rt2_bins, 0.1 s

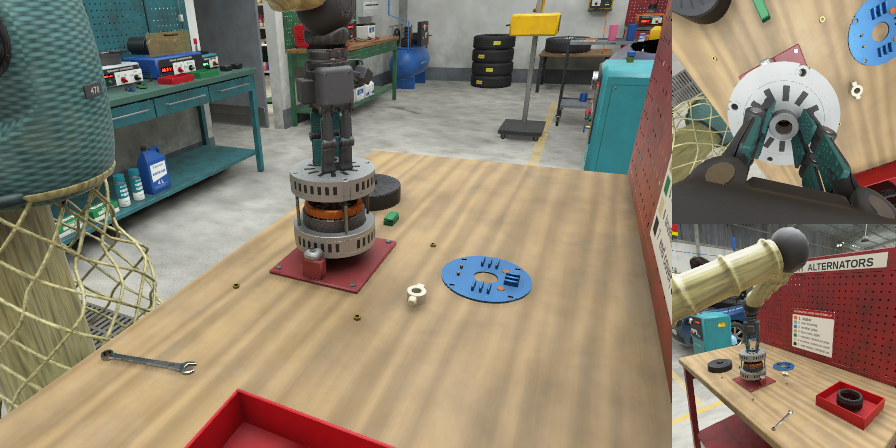R 718 -203 194, 0 0 -100, 44 -90 0, 34. Camera 802 -954 424, -10 90 -42, 100 9 -4

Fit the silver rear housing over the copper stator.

0 128 128 121 128 128 128 214
